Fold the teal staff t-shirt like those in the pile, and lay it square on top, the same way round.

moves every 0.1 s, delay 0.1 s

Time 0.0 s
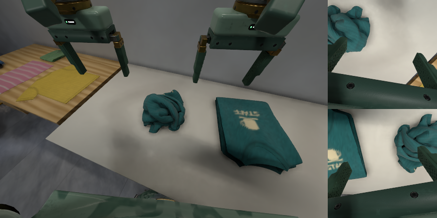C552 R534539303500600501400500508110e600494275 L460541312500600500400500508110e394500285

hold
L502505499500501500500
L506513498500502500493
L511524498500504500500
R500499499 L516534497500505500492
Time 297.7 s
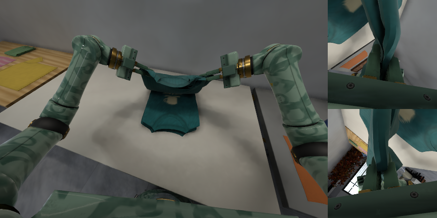C552 R537565344423553536519572434006e606577270 L487565349583552521530428562008e407578289

L500499500
hold
hold
hold
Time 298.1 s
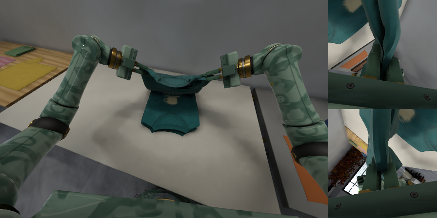C552 R537565344423553536519572434006e606577270 L487565350583552521531428562008e407578289

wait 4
R500500499 L500500499
R500503497501500500500 L500503497501500500500
R500507494 L499507494
R499512491502500500500 L498512491502500500500
R498516488503500500500 L498516489503500500500
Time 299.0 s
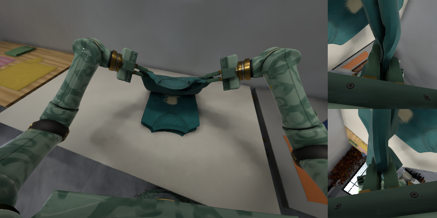C552 R537567342423552536519573434006e606579268 L487567348583552521531427561008e407579288

R498518487503500499500 L498517488503500500500
R498517487503500499500e498516484 L498517487503500500500e499517483
R497516487504499499500 L498517487504501500500
R497517487504499498500 L498518487505501501500
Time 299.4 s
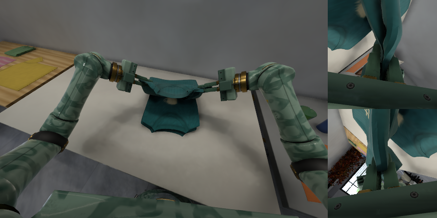C552 R537575337423551539519576438006e606585261 L486575343583551524531424557008e405585282

R498517488504499498500 L498518487505501501500
R498518488505499498500 L499517488504501501500
R498518488506499498500 L499517489505501501500
R498518489507500498500 L498518489507500501500
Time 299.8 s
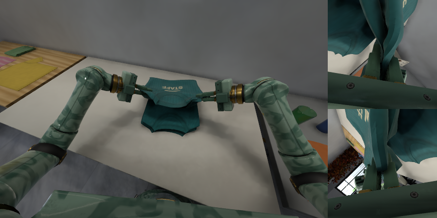C552 R536583332424551542522580444006e605591254 L486583338582551526533421551008e404591274

R498518490507500498500 L498519489508500500500
R498518490507499498500e491515478 L499519490508501500500
R499518491507499498500 L500519491508501501500e506515476
R499519491508500498500 L499519491509501501500e507515476
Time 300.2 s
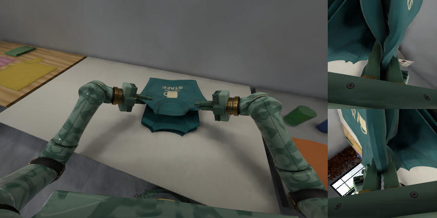C552 R535591328426548546525584453006e603597245 L485591334582548531533416542008e404598264

R498519492508500497500 L499519491509500501500e506514475
R498519492508499497500 L499519492509500501500e506512476
R499519493509499497500 L499520493509501501500e507510476
R499519493509500498500 L499519493509501501500
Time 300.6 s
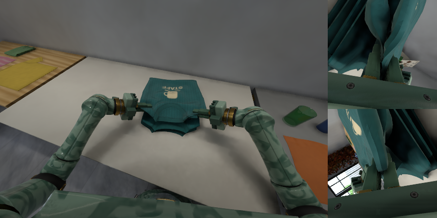C552 R535599325427545551529588464006e599602235 L484599331581545537535411530008e407603253

R499516495508500498500 L499515495508500501500
R498512495505500498500 L500511496506500501500
R502498500501500500500 L501495500498500500500
hold
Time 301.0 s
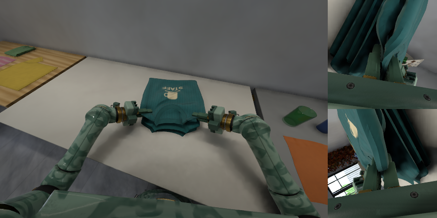C552 R535603324428543554531590469006e596604229 L484605329581542541536409522008e410607245

hold
hold
hold
Re505497501
Re512493502
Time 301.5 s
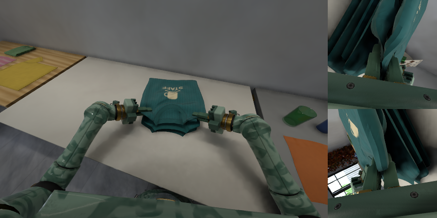C552 R535603324428543555531590470006e596604229 L484603329581543539536410525008e409606247

Re515491503
Re513492502
hold
hold
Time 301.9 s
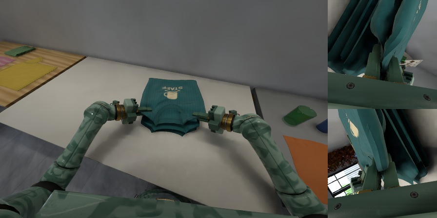C552 R535602324428543554531590470006e601601230 L484603329581543539536410525008e408605248

hold
hold
Re506496501
Re519486505
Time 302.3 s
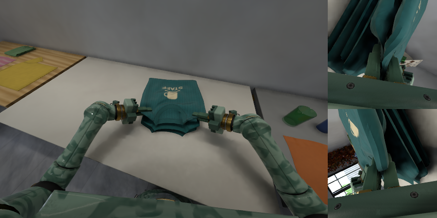C552 R535602324428543554531590470006e602601230 L484603329581543539536410525008e408605248

Re529477508
Re531473510
Re529471511
R501500499e525471512
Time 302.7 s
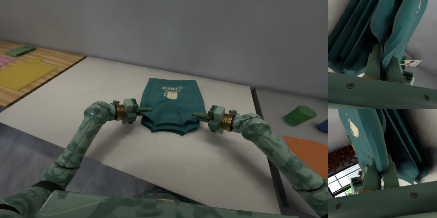C552 R535602324428543554531590470006e612593234 L484603329581543539536410525008e408605248

Re522472512
R501500500500500500500e515479509
Re506490504
hold
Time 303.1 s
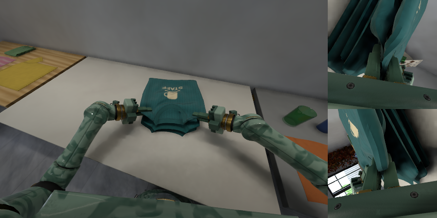C552 R535602324428543554530590470006e621582238 L484603329581543539536410525008e408606248

hold
hold
Le494497502
Le480489507
L499499500501500500500e469481511
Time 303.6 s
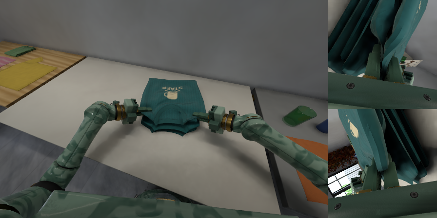C552 R535603324428543554531590470006e621581239 L484603329581543539536410525008e407605248

Le467476514
Le469474514
Le472473515
L499499500e477476514
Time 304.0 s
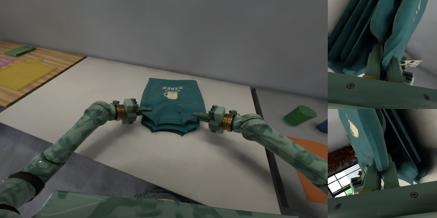C552 R535602324428543554531590470006e621581239 L484603329581543540536410525008e394596253

Le487485508
hold
hold
hold
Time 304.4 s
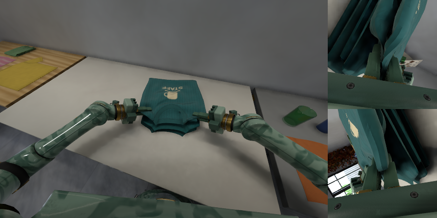C552 R535602324428543554531590470006e621581239 L484603330581543539536410525008e388589257

hold
R497504497504500500500 L498503499505500499500
R495508496508501501500 L496506498509500497500
R496508497507501502500 L497506498507500497500
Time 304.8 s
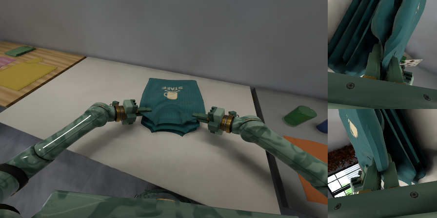C552 R534604323428540556530591473006e621582238 L484604329582540541535409521008e388589256

R499506499504500502507 L499505499503500498515
R499502500502500502500 L501502500502500498505
R498500501501500502516 L501504501501500499504
R497498502 L502498502
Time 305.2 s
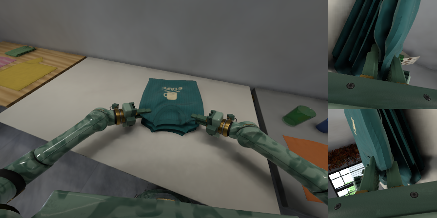C552 R533604324427534559527594479022e620584235 L483606329583535543531406516014e387590253

R498500501499500499511 L502498501500500500511
R497498502 L502496502
R498500501499500500508 L501498501499500501507
R500499500 L499497500
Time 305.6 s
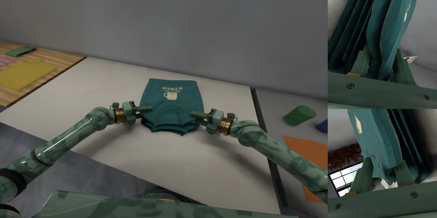C552 R533602324427533559527594480040e620584236 L484603330584533544529406515039e388591253

R504500497 L495499498
R509501493 L490499495
R513501489 L486499492
R515501487 L484500491
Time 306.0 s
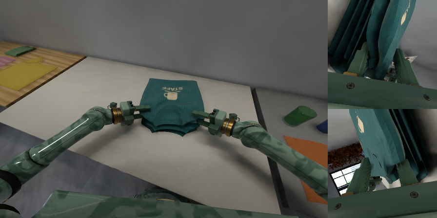C552 R535602322426533559526595480040e621582234 L481602328584534543530406516040e386589252

R516502487 L483500491
R517502487 L483500491
R518501486 L482498491
R518501485 L481498490
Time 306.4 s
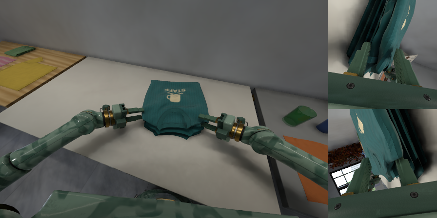C552 R541602317426533559526594480040e627574230 L474602324583534544530406516040e379583248

R519500484 L481498489e486485486
R518499485 L482498490
R516499488 L485498491
R509499493 L492498495
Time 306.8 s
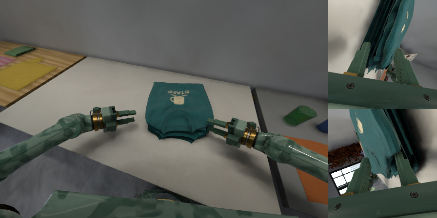C552 R549601311427534559527594479040e633563225 L466601320583534544531406516040e373576242

hold
hold
L500500500
hold
R502500500
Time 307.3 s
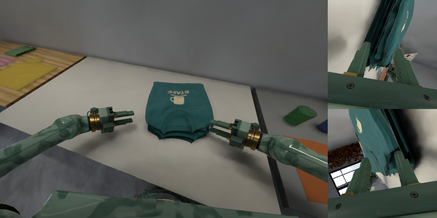C552 R550601310427534559527594479040e634561223 L464601319583534544530406516040e371574241

R507499499500499500500 L500500500500501500500
R512498499500497501503 L500500501500502499500
R518498499501496502500 L500500503501502499500
R523498499501495502504e493514482 L500500505501503499503
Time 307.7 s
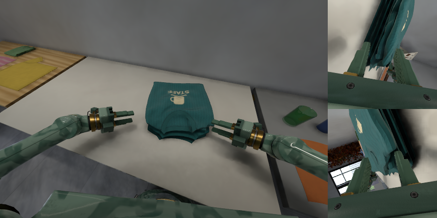C552 R553601310426534557527594479040e633562220 L464601319584534542530406515040e372574241

R523499502502493502500e490520487 L501500509500504499500
R520500508502492503505e488525497 L502500511500504499500
R513501516501493503500e487528510 L503500512500504499500
R507501522501494502500e486527520 L503500513501504499500
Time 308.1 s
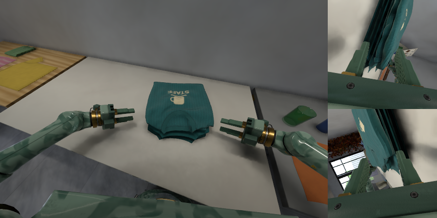C552 R563601311419530551526595484045e629570216 L465602323587532538530405513043e375578243

R503501525501494501500e485525525 L504500515501504498500
R502501526501495501500e484523528 L506500517500505498503
R500501525500496501500e484520527 L508500520500506498500
R500501523500497501503e485516526 L509500523501507498500
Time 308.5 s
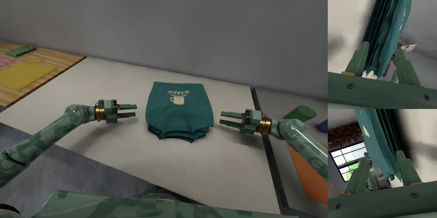C552 R565601321414527544524596488045e623582226 L467602330590530532528405510046e380583250

R499500520500497500500 L510500523501507498500
R499500517501498500500 L510499521500506498500
R499500513501498500500 L508499517500504499500
R499500508 L505499511501502500503
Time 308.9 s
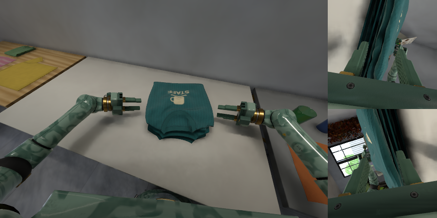C552 R565601330412526540524597489045e618586236 L471602339594526523525404506046e389588261

L502499505501501500500
hold
hold
R500499500
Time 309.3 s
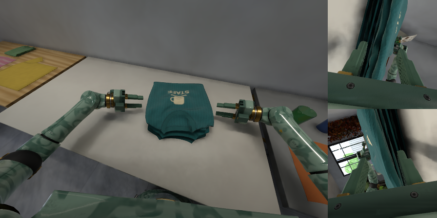C552 R564602333411526539524597490048e617587239 L473601343594526520525403505049e392588265

hold
hold
R498500501
R495502502500499500500
R491503503500498500500
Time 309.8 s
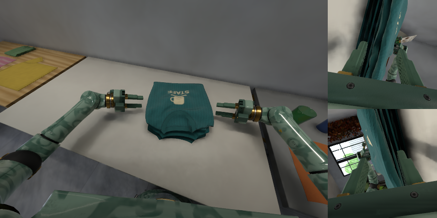C552 R564602333411526539524597490048e616587239 L473601343594526521525403505049e391588264

R488503503500498500500
R487502504500498500500
R486501504500498500500
R486500503
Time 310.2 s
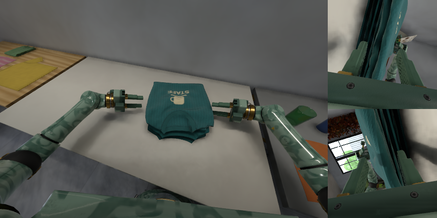C552 R559603335410526536524597491048e614588242 L473601343594526521525403505049e391588264

R487499502500499500500
R491495501499499499500
R495491501499499497500
R497488501499500497500
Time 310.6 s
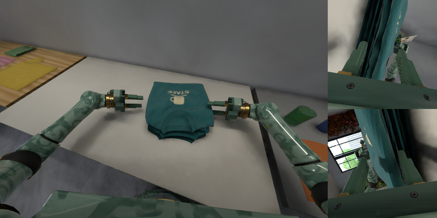C552 R554602336410527534525596490048e612589245 L473601342594526521525403505049e391588264

R497486500499500497497
R497487500499500497500
R496489502499500497500
R492493503
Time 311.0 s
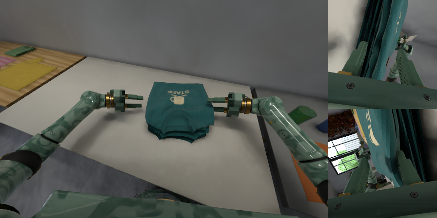C552 R552596336411532534530595489045e614586246 L473601343594526521525403505049e391588264

R488496504
R486498504
R486499503500500500497
R489500502
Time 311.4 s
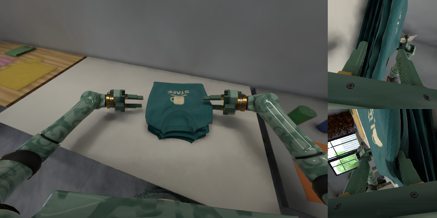C552 R547595338412533533531594488045e613586249 L473602342594526521525403505049e391588264

R493500501
R496500500
hold
hold
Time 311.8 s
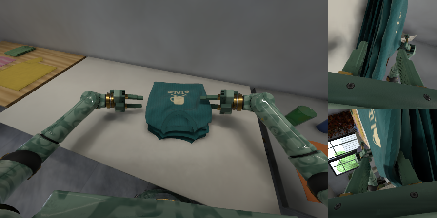C552 R544595339412533533531594488042e612587250 L473601342594526521525403505049e391588264

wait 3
R500503499500500500488
R501505499500500500478
R501505499
R502505499500500500493
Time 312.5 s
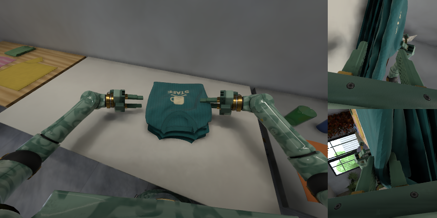C552 R545596338412533533531594488021e611587250 L473602342594526521525403505049e391588264

R502505499
R501504499500500500493e502499499
R501504499500500500493
R502505499
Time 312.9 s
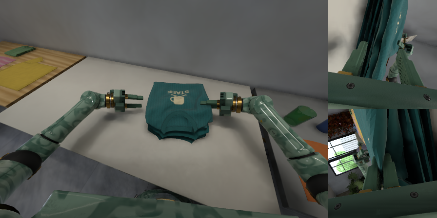C552 R545599338412533533531594488006e611588249 L473601342594526521525403505049e391588264

hold
R500501499
R497501500500500500490
R494501500
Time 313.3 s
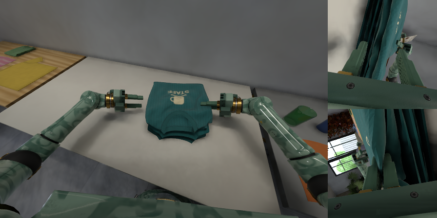C552 R546600338412533533531594488006e611588249 L473601342594526521525403505049e391588264

R491500500
R489500501
R488500501
R488500500
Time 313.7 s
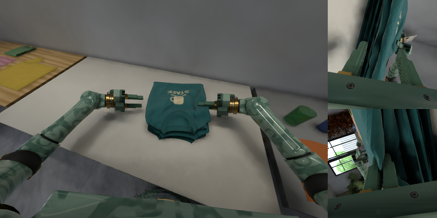C552 R542600338412533533531594488005e610589250 L473601342594526521525403505049e391588264

R487500500501499500500
R487500500
R490499500500499500500
R493499500
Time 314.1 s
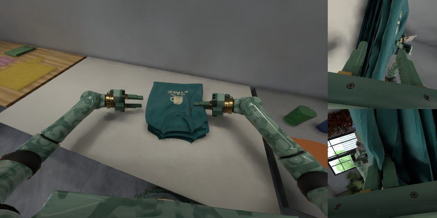C552 R537601339411533533531595489005e607590252 L473601342594526521525403505049e391588264

hold
hold
hold
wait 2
R499497500500499500514
